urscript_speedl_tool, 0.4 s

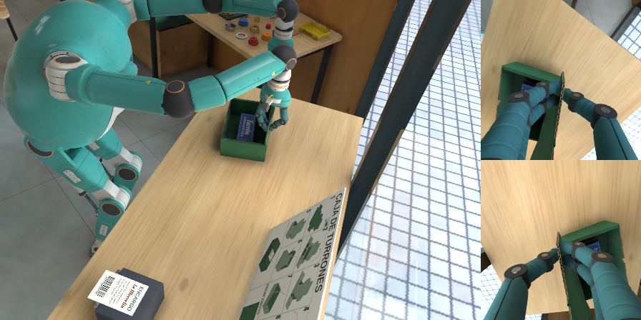R 166 768 933, -1 100 0, -91 -1 42, 0, tips 0 -8 145, 12 5 146, -12 8 146. L 203 769 1231, 0 100 0, 99 0 16, 0, tips 0 7 144, 12 -6 146, -12 -8 146. Base. Camera 959, 7 70 71, 100 -10 0

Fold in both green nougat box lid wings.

speedl(in_tool([0.000, 0.034, -0.001, 0.00, 0.00, 0.96]), a=5) # right
rq_move(255) # right
set_thumb([0.000, 0.000, 0.000]) # right
set_index([0.000, 0.000, 0.000]) # right
set_middle([0.000, 0.000, 0.000]) # right
speedl(in_tool([-0.002, -0.035, 0.001, 0.00, 0.00, -0.96]), a=5) # left
rq_move(255) # left
set_thumb([0.000, 0.000, 0.000]) # left
set_index([0.000, 0.000, 0.000]) # left
set_middle([0.000, 0.000, 0.000]) # left
set_base([0.000, 0.000, 0.000])
